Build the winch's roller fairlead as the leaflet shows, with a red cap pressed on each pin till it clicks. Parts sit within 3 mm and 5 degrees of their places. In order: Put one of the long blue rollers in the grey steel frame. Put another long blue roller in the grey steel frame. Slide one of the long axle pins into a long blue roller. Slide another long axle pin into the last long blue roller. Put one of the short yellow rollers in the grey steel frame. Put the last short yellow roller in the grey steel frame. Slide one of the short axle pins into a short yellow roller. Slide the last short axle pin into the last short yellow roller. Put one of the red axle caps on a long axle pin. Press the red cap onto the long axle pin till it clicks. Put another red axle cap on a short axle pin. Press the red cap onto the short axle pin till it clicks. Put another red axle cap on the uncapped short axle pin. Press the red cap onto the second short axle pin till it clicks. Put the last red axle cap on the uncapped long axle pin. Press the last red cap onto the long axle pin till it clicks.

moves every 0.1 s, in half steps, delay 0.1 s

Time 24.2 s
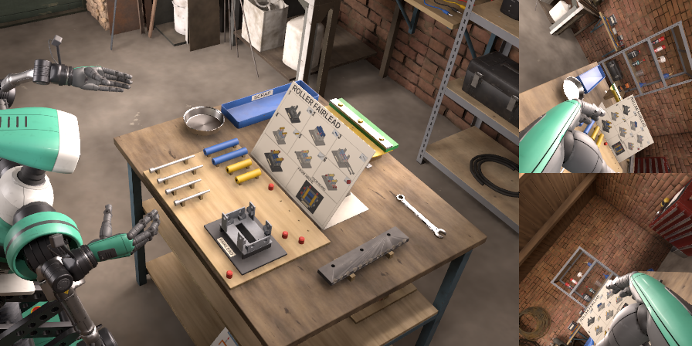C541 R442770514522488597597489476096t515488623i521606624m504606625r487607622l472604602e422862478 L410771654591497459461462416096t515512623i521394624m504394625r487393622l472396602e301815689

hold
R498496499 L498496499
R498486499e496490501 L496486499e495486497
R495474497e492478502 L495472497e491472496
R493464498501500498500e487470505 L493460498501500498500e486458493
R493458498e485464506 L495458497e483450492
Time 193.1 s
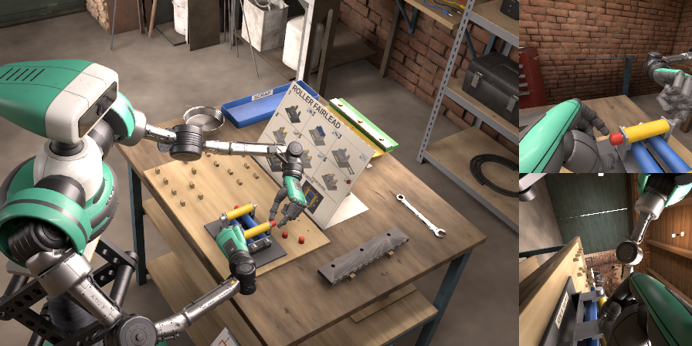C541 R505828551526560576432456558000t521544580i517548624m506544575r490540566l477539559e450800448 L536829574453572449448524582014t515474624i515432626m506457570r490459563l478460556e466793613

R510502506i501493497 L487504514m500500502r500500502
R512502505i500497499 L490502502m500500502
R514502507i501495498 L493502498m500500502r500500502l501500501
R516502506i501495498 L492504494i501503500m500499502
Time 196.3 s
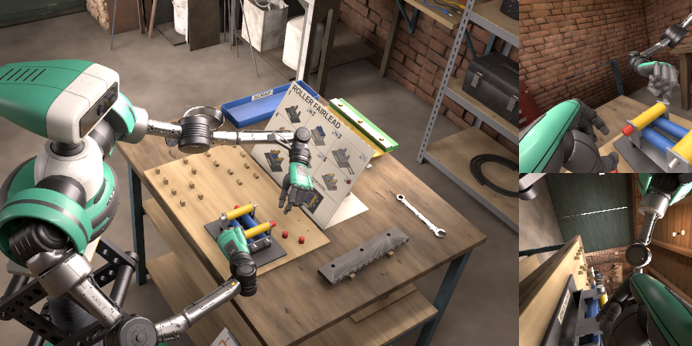C541 R506829550526560575432456559000t521544580i518542622m506544575r490540566l477539559e450800447 L541823581472586457478537590016t515475624i515431625m507457574r490459566l478461560e471786613

Ri497515505 L496508501502520467500
Ri497516505 L496508499502520467500
L496510499500522467500
Ri497517505 L496512501500522467500
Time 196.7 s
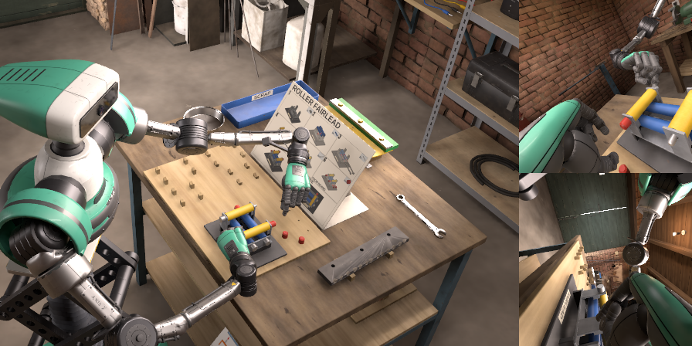C541 R506829550526560575432456559000t521544580i518543623m506544575r490540566l477539559e450800447 L541825581486591461497539592016t515475624i515431625m507457574r490459566l478461560e469788614

L498510500500520467500
L496510501499520465500
L496512501499520465500e485510514
L497514503502520467500e486510516
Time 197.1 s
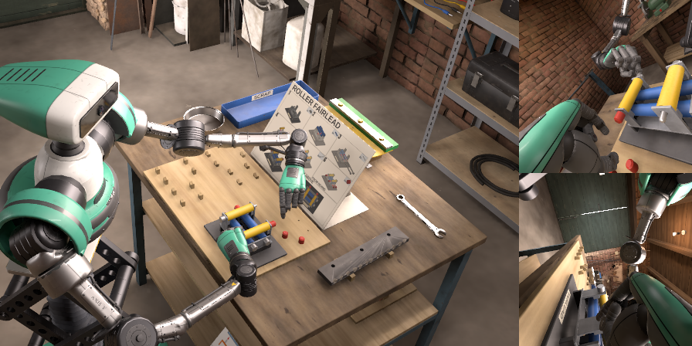C541 R506829550526560575433456559000t521544580i518544623m506544575r490540566l477539559e450800447 L541827580502592461520538590016t515475624i515431625m507457574r490459566l478461560e467790615

L496512501500520467500
L496514501500520467500
L496514501500520467500
L497514503502520467500
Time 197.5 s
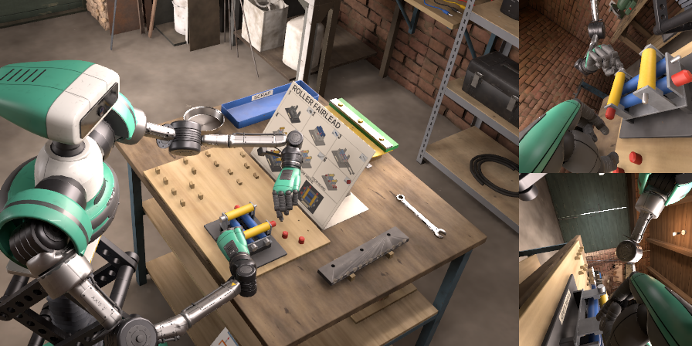C541 R506829550526561575433456559000t521544580i518544623m506544575r490540566l477539559e450800447 L541830580518590460541530586016t515475624i515431625m507457574r490459566l478461560e464793617

L497514503500520467500
L497516503500520467500
L496518501499520465500
L497520503501520465500
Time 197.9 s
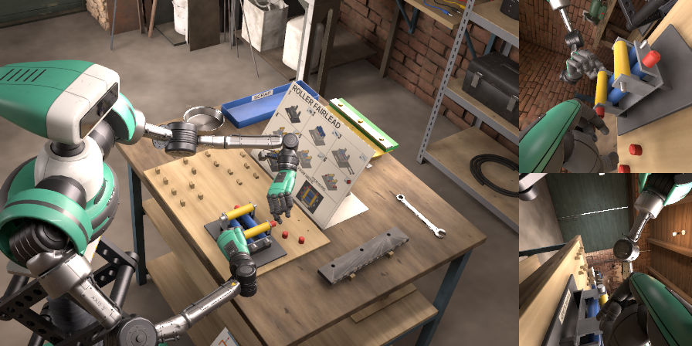C541 R506829550526561575433456559000t521544580i518544623m506544575r490540566l477539559e450800447 L541833580533584456558518579016t515475624i515431625m507457574r490459566l478461560e461795619

L499522502500520467500
L499526502500516475500
L498528500499512482500
L499520502
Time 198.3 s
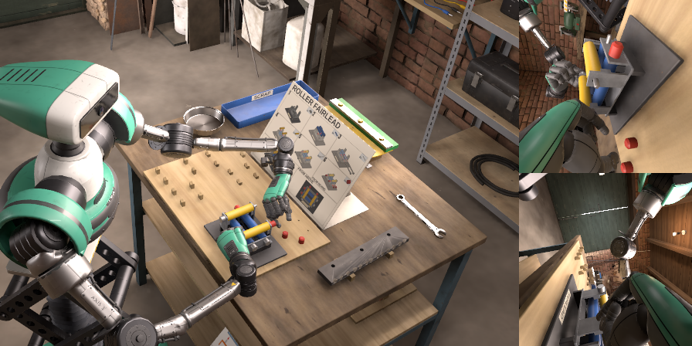C541 R506829550526561575433456559000t521544580i518544623m506544575r490540566l477539559e450800447 L541837580544575451571504570016t515475624i515431625m507457574r490459566l478461560e458798620

L499508502501502496500
hold
hold
hold
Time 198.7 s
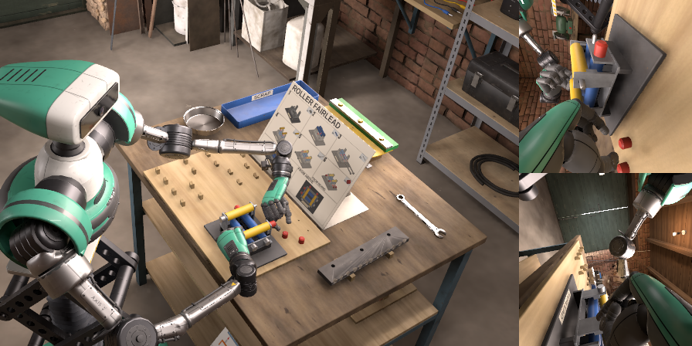C541 R506829550526561575433456559000t521544580i518544623m506544575r490540566l477539559e450800447 L541839580547573450573500568016t515475624i515431625m507457574r490459566l478461560e457799620

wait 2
Ri497516504 L500498502
L501498504
Ri497517504
Ri497518504 L499500502
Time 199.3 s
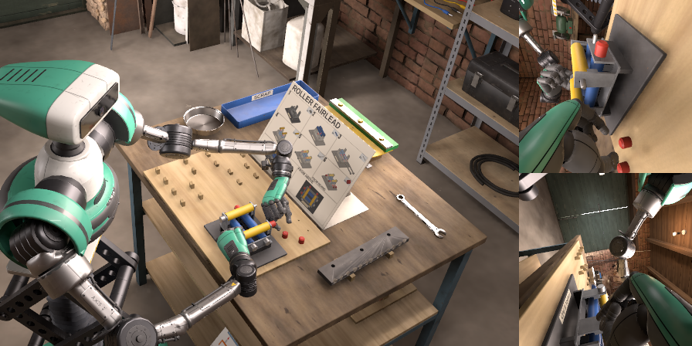C541 R506829550526561575433456559000t521544580i518544623m506544575r490540566l477539559e450800447 L541839580547573450573500568016t515475624i515431625m507457574r490459566l478461560e457799620

hold
Ri497518504
Ri497519504 L502508500
L505522495
Ri497520504 L508532492500498500500
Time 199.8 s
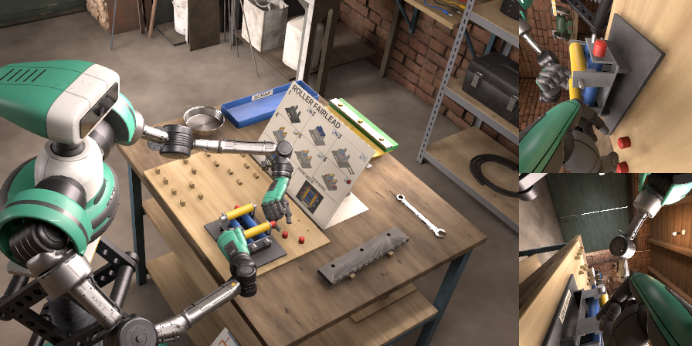C541 R506829550526561575433456559000t521544580i518544623m506544575r490540566l477539559e450800447 L541840580547573450573500568016t515475624i515431625m507457574r490459566l478461560e457799620

L508536492
Ri496521504 L506530492
hold
Ri496522504
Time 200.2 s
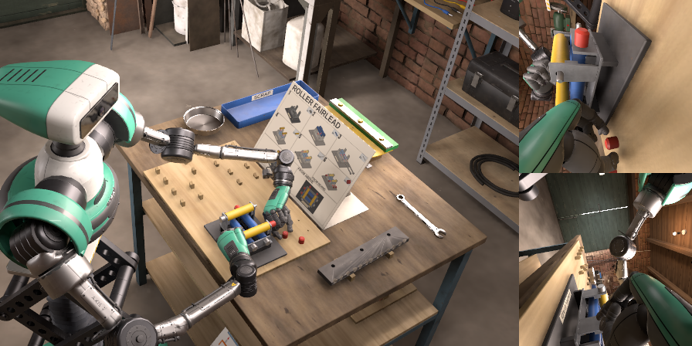C541 R506830550526561575433456559000t521544580i518545624m506544575r490540566l477539559e450800447 L543847578547573451572500569016t515475624i515431625m507457574r490459566l478461560e459799616

hold
Ri496522504 L499500502t500496500i500504500
Ri496522504
Ri499508501 Li500505500
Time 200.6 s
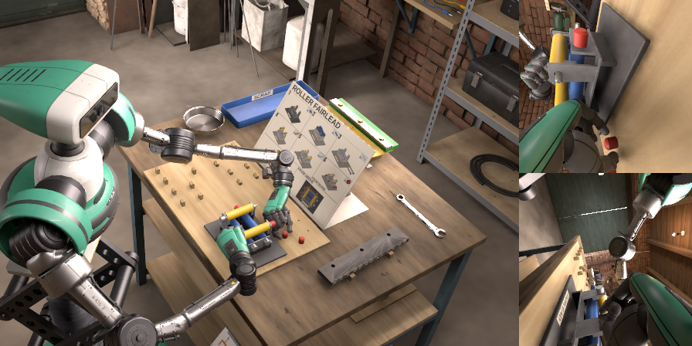C541 R506829551526560575432456559000t521544580i515560627m506544575r490540566l477539559e450800447 L543847578547573451572500569013t515473624i515433625m507457574r490459566l478461560e459799616

Ri501496499 Lt500497500i500505500
Ri502488498 Li500505500
Ri502489497 Lt500497501i500505500
Ri501490497 Lt500497501i500505500
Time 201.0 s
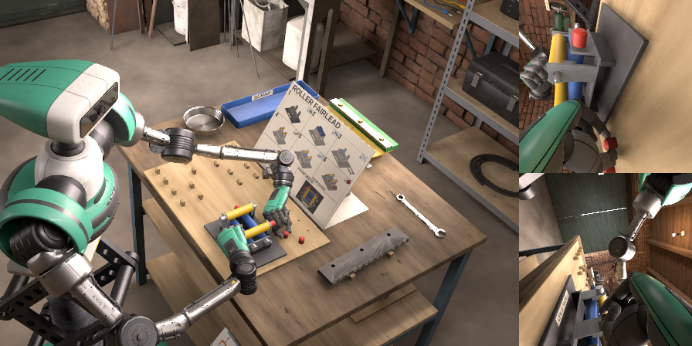C541 R506829552526560576432456559000t521544580i516556627m506544575r490540566l477539559e451800448 L543847578547573451572500569007t515470624i515439626m507457574r490459566l478461560e459799616

Ri501490497 Lt501500500i500502500
Ri501494498 Lt501496498i501505498m500500499r500500499l501499499
Ri501494498 Lt501491497i502509497m500500497r500500497l501500497
Lt501490497l501500497
